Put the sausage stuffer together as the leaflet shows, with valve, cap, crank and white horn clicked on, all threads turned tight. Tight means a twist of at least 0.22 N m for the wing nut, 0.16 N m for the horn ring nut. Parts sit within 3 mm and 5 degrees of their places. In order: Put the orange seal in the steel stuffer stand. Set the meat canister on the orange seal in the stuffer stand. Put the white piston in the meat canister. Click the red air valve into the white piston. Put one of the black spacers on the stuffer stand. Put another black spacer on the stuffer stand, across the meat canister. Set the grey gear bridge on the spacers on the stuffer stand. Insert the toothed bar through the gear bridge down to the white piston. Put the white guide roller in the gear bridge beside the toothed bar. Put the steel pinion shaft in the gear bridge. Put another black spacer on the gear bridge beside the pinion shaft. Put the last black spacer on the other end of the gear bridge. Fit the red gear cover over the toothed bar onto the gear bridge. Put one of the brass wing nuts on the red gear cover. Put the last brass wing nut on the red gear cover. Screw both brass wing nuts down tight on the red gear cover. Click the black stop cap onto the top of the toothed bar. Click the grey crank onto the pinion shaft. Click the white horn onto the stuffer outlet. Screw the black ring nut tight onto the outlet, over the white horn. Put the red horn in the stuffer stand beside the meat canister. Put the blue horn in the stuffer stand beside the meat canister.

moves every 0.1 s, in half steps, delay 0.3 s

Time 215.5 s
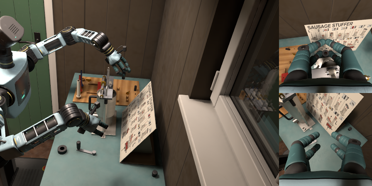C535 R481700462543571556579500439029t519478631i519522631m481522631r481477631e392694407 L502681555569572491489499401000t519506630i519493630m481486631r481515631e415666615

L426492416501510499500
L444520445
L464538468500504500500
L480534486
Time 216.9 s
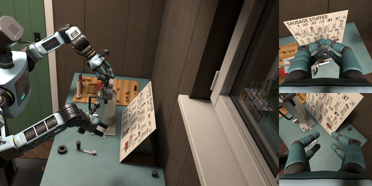C535 R481700462543571556579500439029t519478631i519522631m481522631r481477631e392694407 L483678529569571485479500402000t519506630i519493630m481486631r481515631e415659605

L497540503
L497550503
L499558501
L497558503
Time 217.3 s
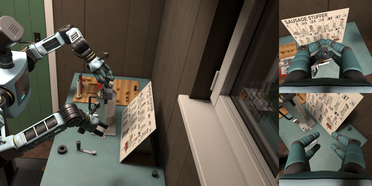C535 R481700462543571556579500439029t519478631i519522631m481522631r481477631e392694407 L483682529569571485479500402000t519506630i519493630m481486631r481515631e415660606

L497550503
L497532503
L497518503
hold
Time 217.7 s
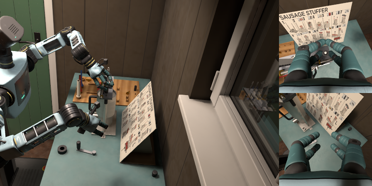C535 R481700462543571556579500439029t519478631i519522631m481522631r481477631e392694407 L483691529569571485479500402000t519506630i519493630m481486631r481515631e417663608

hold
hold
hold
Lt500500499i500501499m500505498r500495498
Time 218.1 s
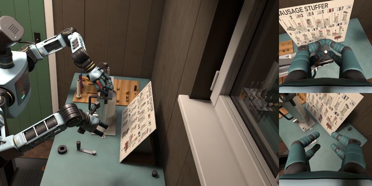C535 R481700462543571556579500439029t519478631i519522631m481522631r481477631e392694407 L483696529569571485479499402000t519506630i519493630m481486631r481515631e417665609

Lt500507501i500494500m500500499r500501499
Lt500514501i500487501m500494500r500506500
Lt500515501i500485501m500492500r500508500
Lm500492500r500508500
Lm500495500r500504500
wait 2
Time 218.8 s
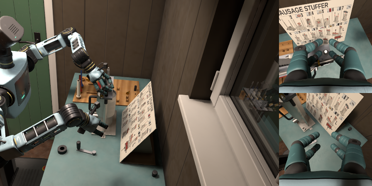C535 R481700462543571556579500439029t519478631i519522631m481522631r481477631e392694407 L483696529569571485479499402019t519518631i519483631m481481631r481519631e417665609

L487488504
L470472510
L446460523503498500500
L427458543504496501500e468472539
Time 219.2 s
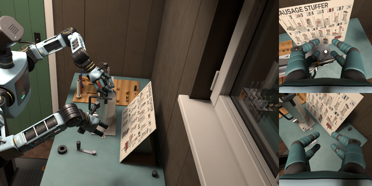C535 R481700462543571556579500439029t519478631i519522631m481522631r481477631e392694407 L483696529569571485479499402029t519523631i519477631m481477631r481523631e417665609

L417464573506494503500e457476561
L416476606507492504500e446488584
L429490635509490506500e439508600
L449504655510488507500e432526607
